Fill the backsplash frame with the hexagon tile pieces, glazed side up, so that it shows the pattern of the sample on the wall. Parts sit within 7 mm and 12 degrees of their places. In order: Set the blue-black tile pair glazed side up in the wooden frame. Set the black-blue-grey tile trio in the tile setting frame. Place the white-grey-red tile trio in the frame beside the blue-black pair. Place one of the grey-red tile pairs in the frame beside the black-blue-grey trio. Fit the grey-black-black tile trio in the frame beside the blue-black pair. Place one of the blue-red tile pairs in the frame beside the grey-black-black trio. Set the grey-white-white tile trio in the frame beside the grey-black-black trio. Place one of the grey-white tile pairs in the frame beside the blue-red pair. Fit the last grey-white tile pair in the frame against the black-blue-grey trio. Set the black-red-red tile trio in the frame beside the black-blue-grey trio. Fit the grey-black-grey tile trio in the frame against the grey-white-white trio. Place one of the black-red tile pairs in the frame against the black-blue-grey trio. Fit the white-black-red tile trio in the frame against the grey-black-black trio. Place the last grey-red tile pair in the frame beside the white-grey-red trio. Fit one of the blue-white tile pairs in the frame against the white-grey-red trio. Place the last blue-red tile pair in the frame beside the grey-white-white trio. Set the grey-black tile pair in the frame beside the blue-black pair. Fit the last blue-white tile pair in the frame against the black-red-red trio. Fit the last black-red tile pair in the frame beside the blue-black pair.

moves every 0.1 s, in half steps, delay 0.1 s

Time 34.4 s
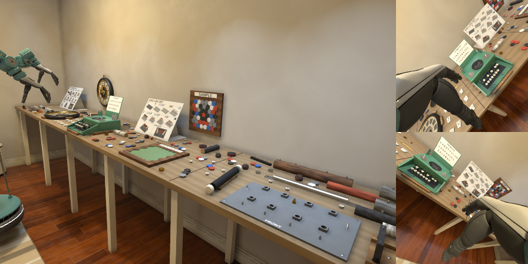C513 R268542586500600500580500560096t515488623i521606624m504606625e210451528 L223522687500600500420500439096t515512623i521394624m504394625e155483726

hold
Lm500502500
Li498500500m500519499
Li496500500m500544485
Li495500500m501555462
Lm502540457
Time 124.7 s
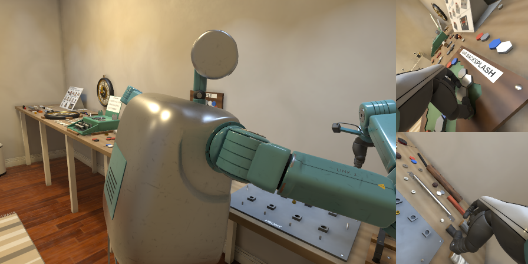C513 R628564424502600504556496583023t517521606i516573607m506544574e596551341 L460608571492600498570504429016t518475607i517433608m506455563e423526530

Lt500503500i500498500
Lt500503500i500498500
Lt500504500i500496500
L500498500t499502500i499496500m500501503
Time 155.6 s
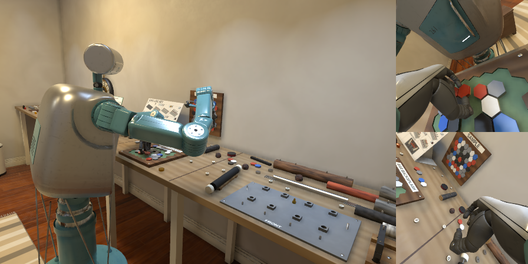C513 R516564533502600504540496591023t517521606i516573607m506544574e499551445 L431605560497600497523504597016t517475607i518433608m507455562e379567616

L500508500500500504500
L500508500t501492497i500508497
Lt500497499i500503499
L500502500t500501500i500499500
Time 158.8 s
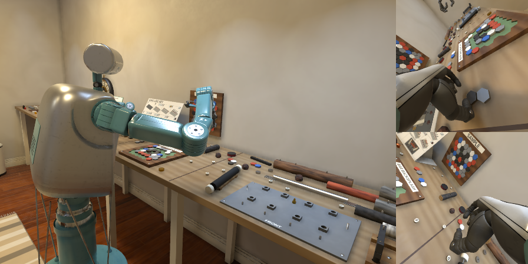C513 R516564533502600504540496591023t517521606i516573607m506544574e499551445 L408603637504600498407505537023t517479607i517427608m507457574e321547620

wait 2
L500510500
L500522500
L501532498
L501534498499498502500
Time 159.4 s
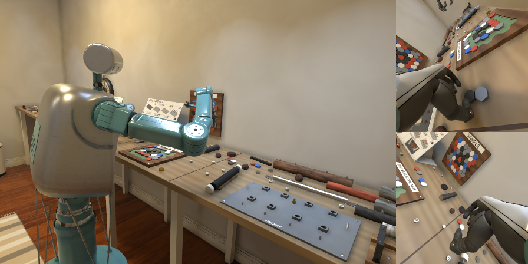C513 R516564533502600504540496591023t517521606i516573607m506544574e499551445 L408606637504600498407505537023t517479607i517427608m507457574e321548620

L500528500
L500520500t500497500i500503500
L500512500t500494500i500505500
L500506500i501505500
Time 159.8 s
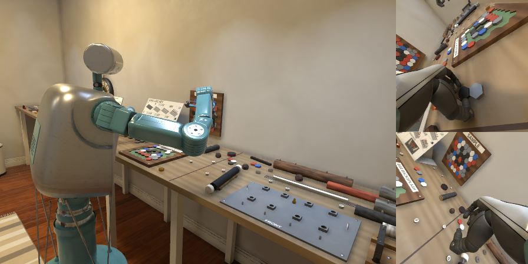C513 R516564533502600504540496591023t517521606i516573607m506544574e499551445 L408611637504600498407504536020t517478607i517429608m507457574e322550620

Li501505500
Lt500503499i500501499
Lt500499498i500504498m500500498
Lt500494497i501508496m500500497
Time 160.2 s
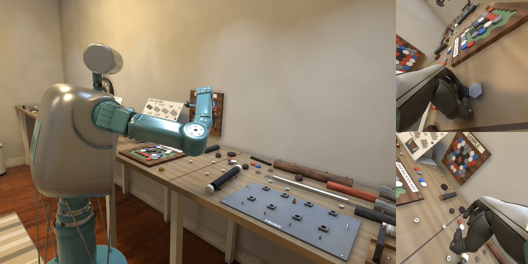C513 R516564533502600504540496591023t517521606i516573607m506544574e499551445 L408611637504600498407504536017t517476607i517432608m507457574e322550620

Lt501490497i502509496m500500497
Lm500500497
Lt501489496i502511496m500500497
Lm500500497
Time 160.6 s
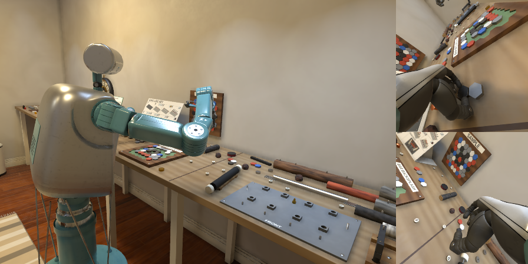C513 R516564533502600504540496591023t517521606i516573607m506544574e499551445 L408611637504600498407504536016t517475606i518433607m507457570e322550620

L500496500m500500497
L500488500
L500476500m500500497
L501452498
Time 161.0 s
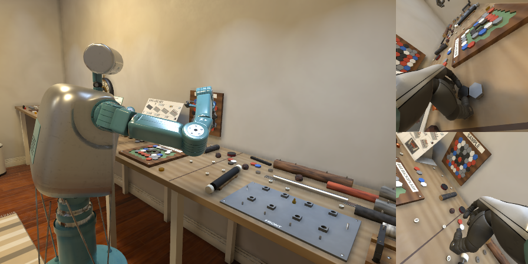C513 R516564533502600504540496591023t517521606i516573607m506544574e499551445 L408610637504600498407504537015t517475607i518433608m507456567e322550620

L505432493500498500500m500500497
L518430477500492500500
L534442458500486500500
L553466433500480500500m500499499
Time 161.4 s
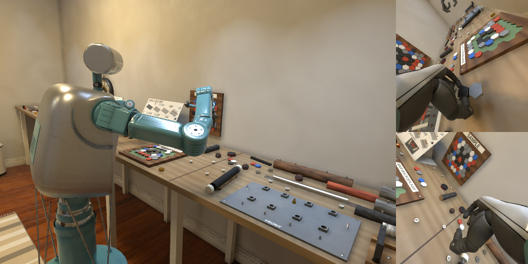C513 R516564533502600504540496591023t517521606i516573607m506544574e499551445 L411597633504600498406504533015t517475607i518433608m507456564e321547620

L568486411500474500500e528506511
L577498399500468500500
L583498395501466498500
L584500393499466497500
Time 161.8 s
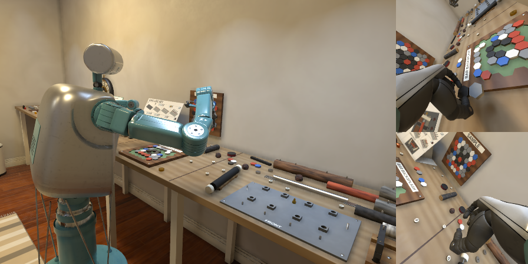C513 R516564533502600504540496591023t517521606i516573607m506544574e499551445 L425594615503600500401503514016t517475607i518433608m507456563e327548622

L581500395498466499500
L580500396498466499500
L580500398501466498500
L571506408501470498500e634538476
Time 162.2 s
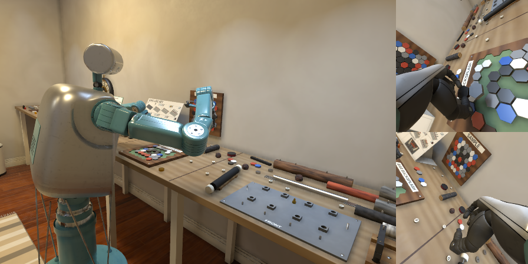C513 R516564533502600504540496591023t517521606i516573607m506544574e499551445 L443594592504600500401504489016t517475607i518433608m507456563e350558624

L561516423500474500500e611530469
L540534447500482500500e570530470
L523546470
L509542488498496499500
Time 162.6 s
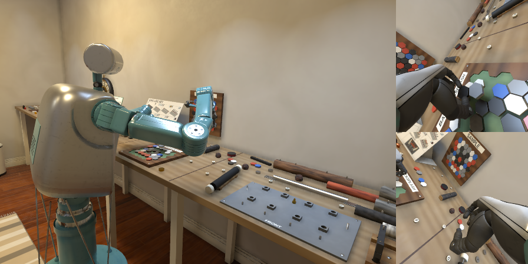C513 R516564533502600504540496591023t517521606i516573607m506544574e499551445 L454599578504600502404504473016t517475607i518433608m507455563e373566618

L503526497
hold
L498502499
hold
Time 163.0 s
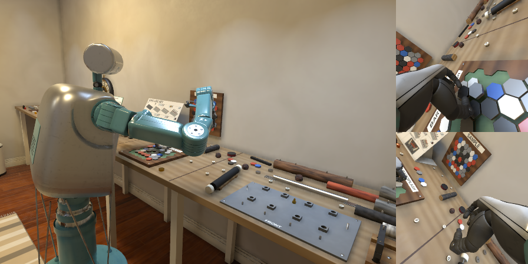C513 R516564533502600504540496591023t517521606i516573607m506544574e499551445 L455604577504600501404504472016t517475607i518433608m507455563e374569617

hold
L500500500
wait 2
L499504502
L499508502500498500500
L497510501
L498510499498500499500
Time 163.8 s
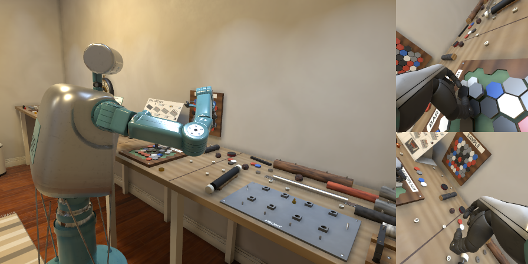C513 R516564533502600504540496591023t517521606i516573607m506544574e499551445 L455605577504600501404504472016t517475607i518433608m507455563e373570616

hold
L500504500t501492497i501509496
Lt500497499i500503499
L500502500t500501500i500499500
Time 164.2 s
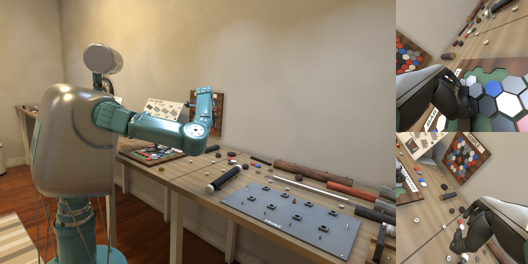C513 R516564533502600504540496591023t517521606i516573607m506544574e499551445 L454606577504600500404504472016t517475607i518433608m507455563e372571616

hold
Lt499503500i500497500
Lt499504500i499495500m500501504
Lm500501507
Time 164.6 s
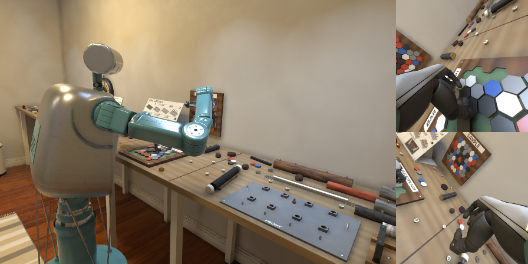C513 R516564533502600504540496591023t517521606i516573607m506544574e499551445 L454606577504600500404504472018t517476607i517431608m507455563e372571616

Lm500501507
L500492500m500500506
L500482500m500500504
L495456507500496500500m500500503
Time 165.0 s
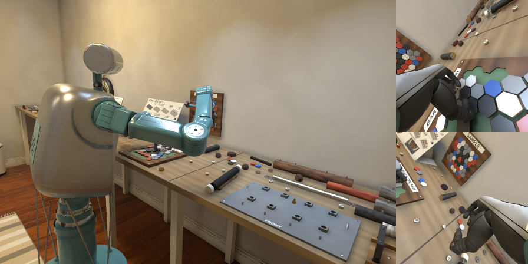C513 R516564533502600504540496591023t517521606i516573607m506544574e499551445 L454606577504600500404504472022t517479607i517427608m507457571e372571616

L488432519502490501500
L471430545502480501500
L455442570502470501500e458460529
L435464597500460500500e428466529
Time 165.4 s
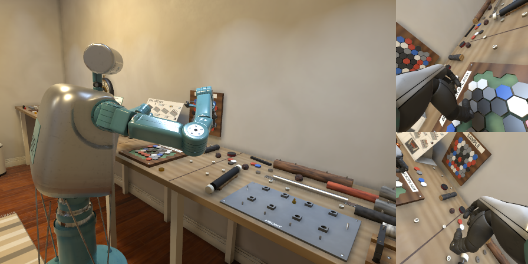C513 R516564533502600504540495591023t517521606i516573607m506544574e499551445 L451594582504600501407504465022t517479607i517427608m507457574e372565619

L424484614500452500500e408474526
L419498623501448503500e401478516
L420500625502446501500e402474508
L418500624500446500500e406470503
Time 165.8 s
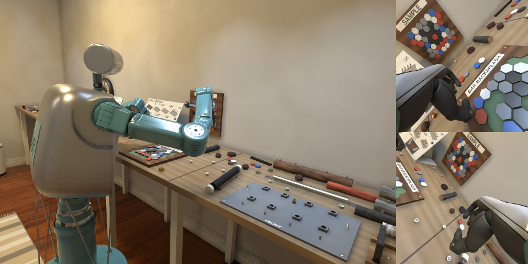C513 R516564533501600504540495591023t517521606i516573607m506544574e499551445 L436589605503600503423504436022t516479607i517427608m507457574e354559624

L418500624500446500500e415470498
L418500624501446503500e425470494
L418500624502446501500e437470490
L418500624502446501500e448474490
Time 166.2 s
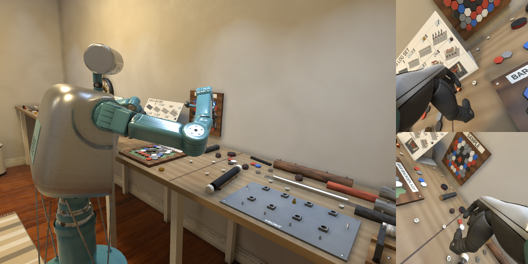C513 R516564533502600504540495591023t517521606i516573607m506544574e499551445 L418589631502600504455504411022t516479607i517427608m507457574e335552624

L420500625502446501500
L420500623500446500500
L419500623500448500500
L419500623502448501500
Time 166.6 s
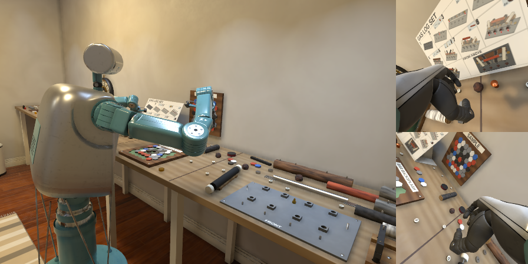C513 R516564533502600504540495591023t517521606i516573607m506544574e499551445 L401589658501600504493504400022t516479607i517427608m507457574e326548622

L421502621502448501500
L431514608502452501500
L442530591502460501500
L459548563502472501500e522516504
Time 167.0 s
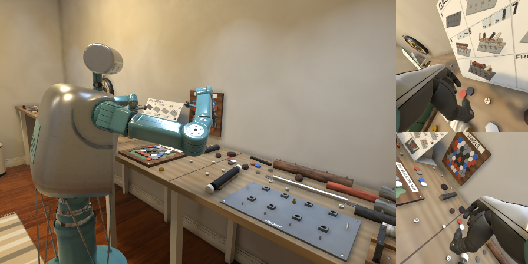C513 R516564533502600504540495591023t517521606i516573607m506544574e499551445 L384590683499600503530504405022t516479607i516427608m507457574e327548622

L479560537502484501500e516516502
L493550517e510512502
L499530504
L502512501
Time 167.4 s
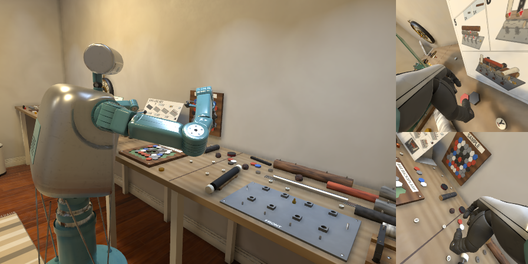C513 R516564533502600504540496591023t517521606i516573607m506544574e499551445 L378601693498600504544504410022t516479607i516427608m507457574e331552623

hold
hold
L501500498
hold
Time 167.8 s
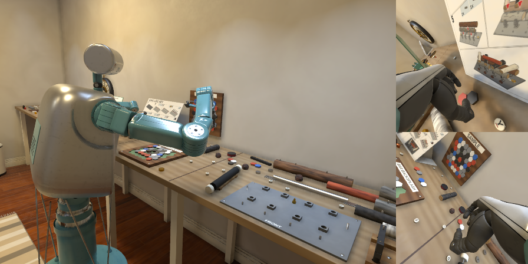C513 R516564533502600504540495591023t517521606i516573607m506544574e499551445 L378602693498600504543505410022t516479607i517427608m507457574e331552623

hold
hold
L500512500
L499524497500502500500
L499532497500504500500
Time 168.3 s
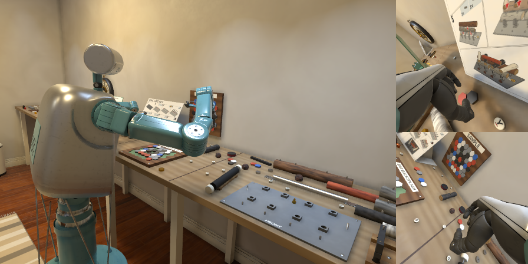C513 R516564533502600504540495591023t517521606i516573607m506544574e499551445 L378603693498600504543505410022t516479607i517427608m507457574e331552623

L499532497
L500528500
L500522500t500497500i500503500
L500512500t501494500i501505500
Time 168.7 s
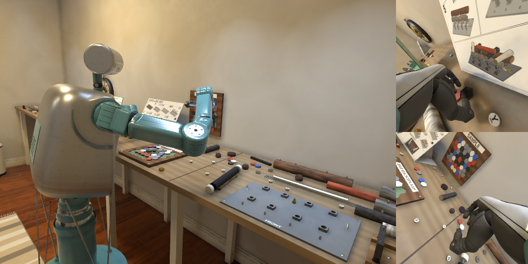C513 R516564533502600504540496591023t517521606i516573607m506544574e499551445 L377609692498600504542505409022t516479607i516427608m507457574e331554622

L500506500i501505500
L500502500i501505500
Lt500503500i500501500
Lt500499498i501504498m500500499
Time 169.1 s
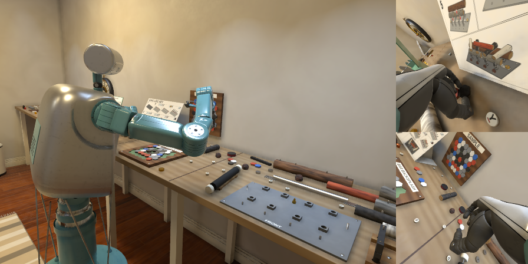C513 R516564533502600504540495591023t517521606i516573607m506544574e499551445 L377611692498600504542505409016t517475607i517432608m507457574e331555622

Lt500498498m500500497
Lt500498499i500503499
Lt500497499i500504499m500500497
Lt500496499i500505499
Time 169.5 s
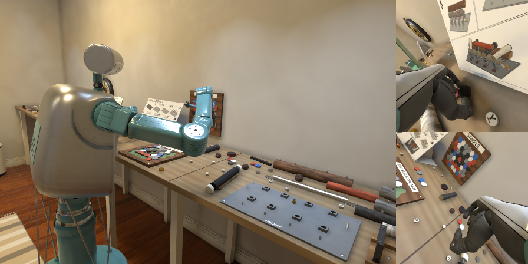C513 R516564533502600504540496591023t517521606i516573607m506544574e499551445 L377611692498600504542505409016t517475606i518433607m507457571e331555622

L500498500i501506498m500499498
L500496500t500495498i501507498m500499498
L500488500
L500476500t500493497i501508497m500500498
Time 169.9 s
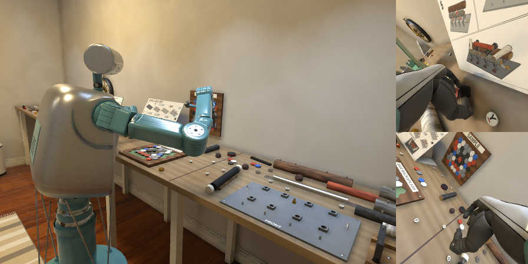C513 R516564533502600504540496591023t517521606i516573607m506544574e499551445 L377611692498600504542505409016t517475607i517433608m507456569e331554622

L501452498500502500500
L506428491500504500500t500492497i502510496m500500498
L516416472500510500500
L529418449500518500500t500491496i502511495m500500498
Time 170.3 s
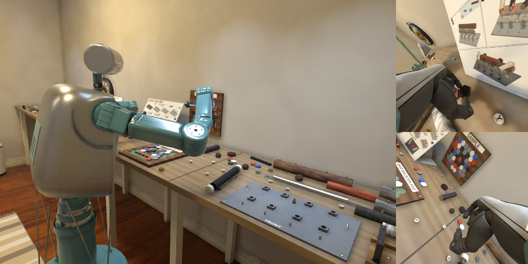C513 R516564533502600504540496591023t517521606i516573607m506544574e499551445 L378599691499600505540505408016t517475607i517433608m507456566e329552623

L544440423499528502500
L560466399497536501500t501489496i502512495m500499498
L568488385497542501500
L571498377498544499500e494494498
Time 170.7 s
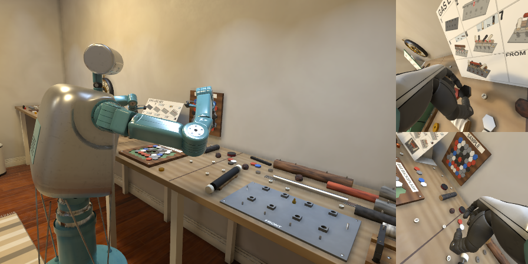C513 R516564533502600504540496591023t517521606i516573607m506544574e499551445 L389588673499600505518505402016t517475607i518433608m507455564e325547622

L571500376498546499500e504498501
L574502374498546499500
L574504374498546499500
L574502374498546499500
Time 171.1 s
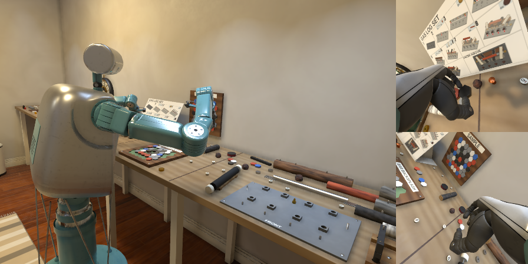C513 R516564533502600504540496591023t517521606i516573607m506544574e499551445 L406588644501600505481505402016t518475607i518433608m507455564e328549622

L574502374497546501500
L574502374497546501500e575530511
L573502376498544499500e585528508
L573500376500544500500e596532502
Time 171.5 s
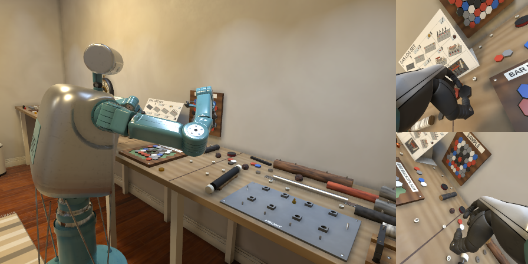C513 R516564533502600504540496591023t517521606i516573607m506544574e499551445 L420588620502600504453505412016t518475607i518433608m507455564e338554624

L573500376500546500500e604532494
L573500376498546499500e607526487
L571502376498546499500e610522477
L572500378498544499500e610518468
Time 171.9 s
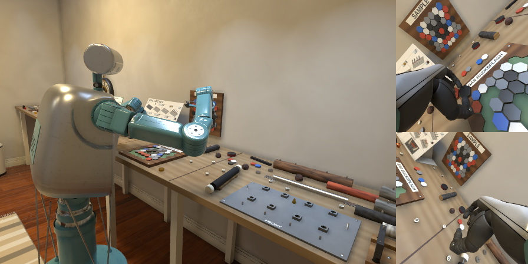C513 R516564533502600504540496591023t517521606i516573607m506544574e499551445 L435588594503600503427505432016t518475607i518433608m507455564e360560623

L571500377498544499500e606514461
L570506379500544500500e598510455
L563526392500540500500e579516454
L553544411498532499500
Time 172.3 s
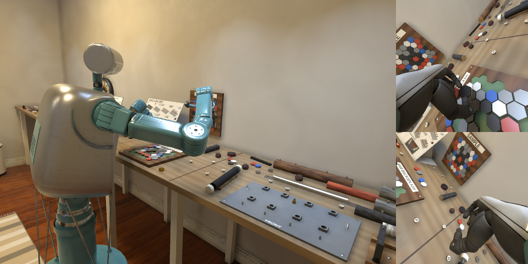C513 R516564533502600504540496591023t517521606i516573607m506544574e499551445 L450589568503600503409504459016t518475607i518433608m507455564e383563615

L535560441498522499500
L520566467498512499500
L507552488498506499500
L501530496
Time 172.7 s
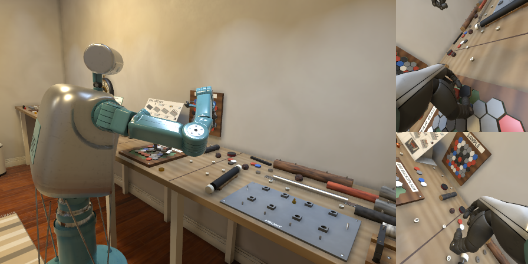C513 R516564533502600504540496591023t517521606i516573607m506544574e499551445 L457601556503600501404504472016t518475607i518433608m507455564e391570608

L499512502
hold
hold
hold
hold
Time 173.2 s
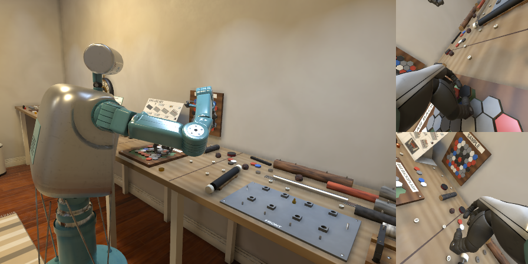C513 R516564533502600504540496591023t517521606i516573607m506544574e499551445 L457604556504600501404504473016t518475607i518433608m507455564e389572608

L500502500498500499500
L497506501496500499500
L497510501494500498500
L500510500494500498500
L500508500496500499500
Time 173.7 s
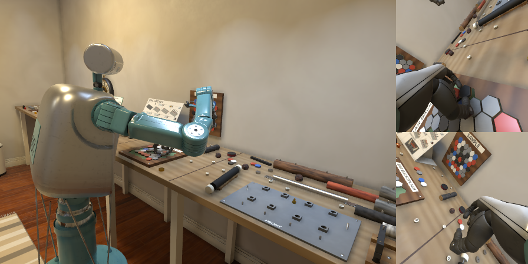C513 R516564533502600504540496591023t517521606i516573607m506544574e499551445 L457605556505600499404504473016t518475607i518433608m507455564e388573608

L500504500t500491496i501509496m500500499
L500502500t500497499i500503499
L500502500t500501500i500499500m500500501
Lt500502500m500500501
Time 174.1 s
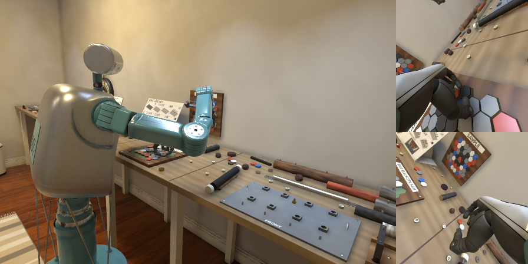C513 R516564533502600504540496591023t517521606i516573607m506544574e499551445 L457606556506600497404505473016t518475607i517433608m507455563e386574608

Lt500503500i500498500
R504500501500504500500 Lt499505500i499494500m500501503
R512500507500510500500 Lt499503499m500501505
R531504519500528500500 L500492500t499501499i499496499m500500506
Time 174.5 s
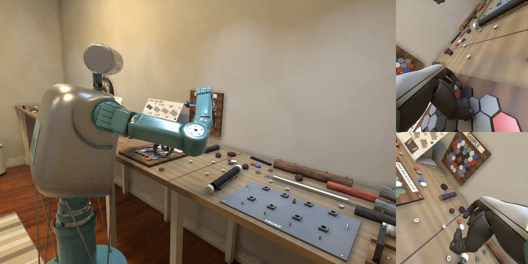C513 R516564533502600504541495591023t517521606i516573607m506544574e499551445 L457606556506600497404504473021t517478607i517431608m507455565e386574608

R551512529500548500500 L499478502m500500506
R574536542500568500500 L498452510502502501500m500501505e510470513
R591558552500584500500 L492430525e506454522
R600578557498592499500 L480416556504502501500e478446539
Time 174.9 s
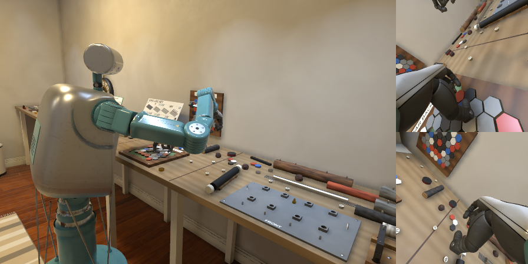C513 R526567539502600503568496573023t517521606i516573607m506544574e500552454 L457601557505600498404505473023t516480606i516427607m507456572e388571610

R598588556499592497500 L468418586504504501500e445444551
R584586549500580496500 L460438605504506501500e413452556
R568584540500564496500 L457464614504506501500e392464549
R551580529500548496500 L454482626502506501500
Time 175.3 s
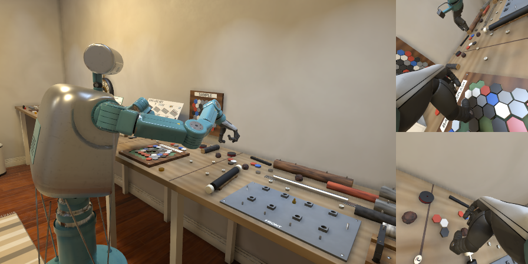C513 R548587551503600500599497512023t517521606i516573607m506544574e494554483 L449584577505600500403505476023t516480606i516427607m507457574e371558622

R531578519499532497500 L449492637502506501500
R518562509501516498500 L447498643500506500500
R507540503501506498500 L448500641500506500500
R502520501 L454500626500506500500
